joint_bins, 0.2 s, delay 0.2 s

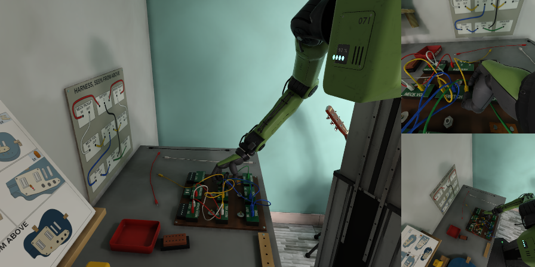R joints -43 36 86 6 87, 240 -357 834, 34 49 -80, 79 -61 -3, 9, tips 17 30 108, 18 64 108, 7 43 73, -10 41 64. Torso joints 884. Base. Camera 614 412 1412, -32 -87 -38, -94 35 -2

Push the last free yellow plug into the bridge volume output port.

116 150 133 130 155 27 128 128 128 128 128 128 128 128 128 128 128 128 128 128 128 128
